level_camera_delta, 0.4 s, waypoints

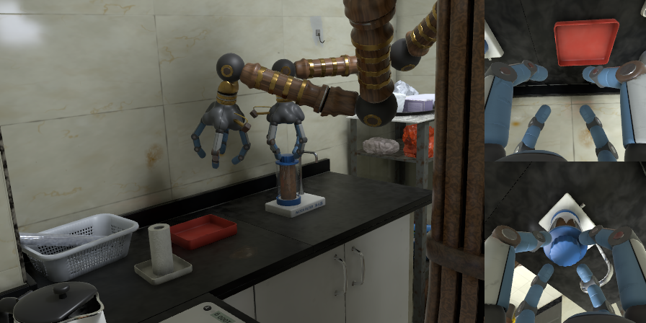R 137 335 1618, 0 100 0, 73 0 68, 66, tips 0 -43 179, 43 0 179, 0 43 179, -43 0 179. L -90 292 1422, -20 95 26, -16 23 -96, 81, tips 0 50 178, 50 0 178, 0 -50 178, -50 0 178. Camera 551, -1 22 98, 100 6 0

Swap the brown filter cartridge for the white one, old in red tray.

R500509500500502501467t500509500i491500500m500489500r511500500 L500500500500500500501t500500500i500500500m500500500r500500500
